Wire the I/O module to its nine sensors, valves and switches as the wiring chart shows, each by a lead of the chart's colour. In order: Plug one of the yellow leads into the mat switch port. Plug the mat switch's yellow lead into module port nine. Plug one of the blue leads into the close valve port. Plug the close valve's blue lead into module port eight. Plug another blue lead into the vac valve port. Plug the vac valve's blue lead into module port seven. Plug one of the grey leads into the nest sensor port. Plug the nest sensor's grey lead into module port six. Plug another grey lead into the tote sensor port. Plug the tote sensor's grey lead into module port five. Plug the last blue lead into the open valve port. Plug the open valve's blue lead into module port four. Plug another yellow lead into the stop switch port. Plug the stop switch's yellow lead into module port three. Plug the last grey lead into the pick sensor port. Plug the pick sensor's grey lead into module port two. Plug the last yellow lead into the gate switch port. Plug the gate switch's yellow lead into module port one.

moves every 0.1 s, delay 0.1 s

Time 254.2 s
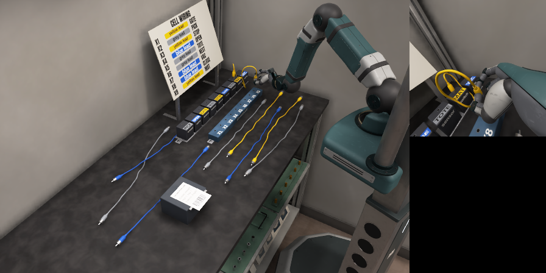C539 R555735640417546531535500594000t516540604i524561608m506544563e605630570

R502512503
hold
hold
hold
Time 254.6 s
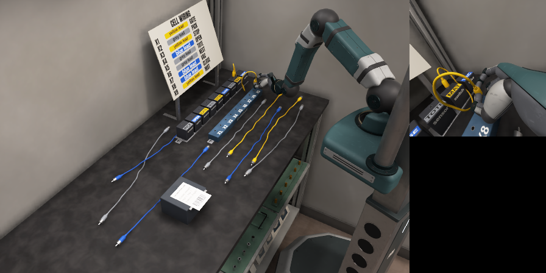C539 R556740641417546532536500593000t516540604i524561608m506544563e604636572

R499500500495500498500
R498499499491500496500
R498498499489500494500
R498499499488500494500
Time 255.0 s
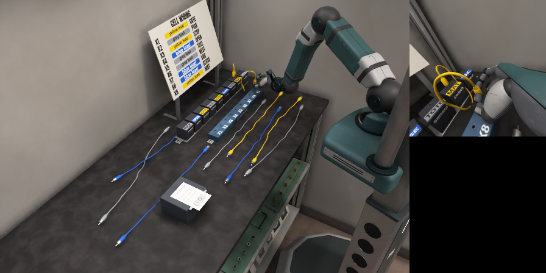C539 R555740641419553527536508593000t516540604i524561608m506544563e605631570

R498499499488500494500t505513493m500501500
R498499499488500493500
R499498499488500493500
R499499499489500494500
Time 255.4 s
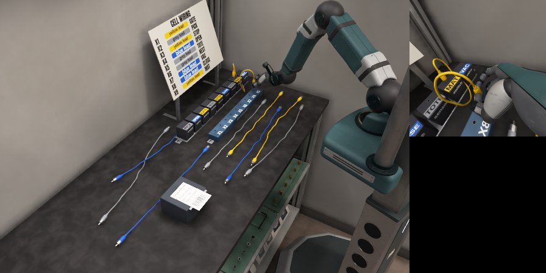C539 R555740640425564516537521590000t516540604i524561608m506545563e606626568

R499499500493500496500
hold
hold
R500505501
